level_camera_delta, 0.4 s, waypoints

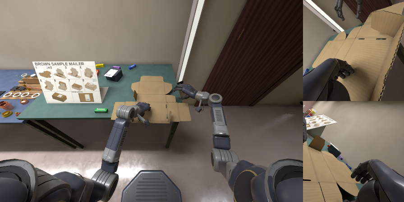R 189 517 521, -46 75 48, -61 -66 44, 52, tips 15 13 124, 21 80 125, 4 81 125, -12 81 122, -27 83 109. L -48 583 388, -3 99 17, -58 12 -81, 77, tips 11 -3 124, 20 -94 125, 4 -95 125, -12 -94 122, -28 -95 107. Base. Head 0 49. Camera 1381, 0 75 66, 100 0 0

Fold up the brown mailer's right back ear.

R479547523509496504499t500500500i500500500m500500500r500500500l500500500 L499513496505501500499t504502500i500502500m500503500r500501500l500499500 B500500500 E499500
